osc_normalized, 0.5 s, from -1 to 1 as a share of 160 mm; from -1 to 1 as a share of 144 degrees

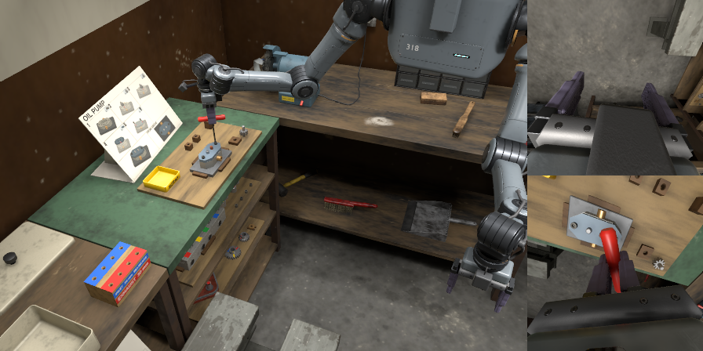R 266 -708 185, 0 0 -100, -79 -61 0, 18. L 579 276 162, 0 0 -100, 0 -100 0, 94. Base. Camera 1337 219 1044, -65 -43 -63, -52 85 -5

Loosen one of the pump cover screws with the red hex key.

[-0.001, 0.000, -0.020, 0.000, 0.000, 0.002, 1.00, 0.000, 0.000, 0.000, 0.000, 0.000, 0.000, -1.00, 0.000, 0.000, 0.000]
